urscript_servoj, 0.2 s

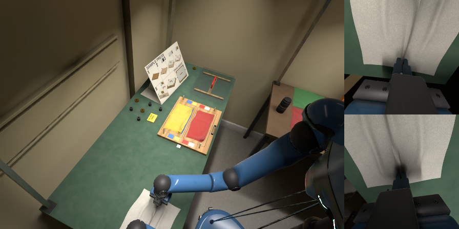R joints -30 22 77 0 -99 -57, 504 32 -6, 0 0 -100, 100 -5 0, 3. L joints 2 13 90 0 -103 -95, 517 232 -5, 1 0 -100, -100 6 -1, 6. Torso joints 681. Base. Camera 402 363 1069, 19 -63 -75, -92 -39 9
servoj([-0.5285, 0.3892, 1.3370, 0.0006, -1.7265, -0.9889]) # right
rq_move(246) # right
servoj([0.0392, 0.2290, 1.5745, 0.0047, -1.7960, -1.6650]) # left
rq_move(239) # left
set_torso([0.681])
set_base([0.000, 0.000, 0.0000])

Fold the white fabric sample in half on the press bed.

servoj([-0.5278, 0.3903, 1.3292, 0.0023, -1.7212, -0.9887]) # right
rq_move(239) # right
servoj([0.0381, 0.2296, 1.5617, 0.0019, -1.7909, -1.6660]) # left
rq_move(236) # left
set_base([0.000, 0.000, 0.0002])
